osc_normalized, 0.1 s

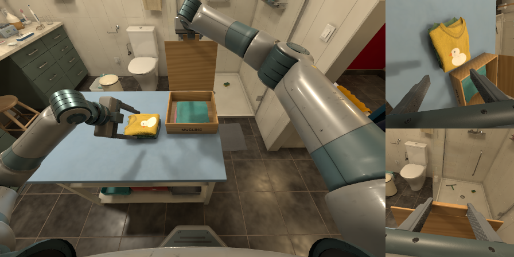R 950 8 370, 85 1 -53, 1 -100 0, 80. L 544 245 170, 50 -24 -83, 84 -8 53, 96. Base. Head 0 50. Camera 134 2 638, 64 0 -77, 0 -100 0

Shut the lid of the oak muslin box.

[-0.046, 0.000, 0.003, 0.000, 0.000, 0.000, -0.18, 0.000, 0.000, 0.000, 0.000, 0.000, 0.000, -0.50, 0.000, 0.000, 0.000, 0.000, 0.000]
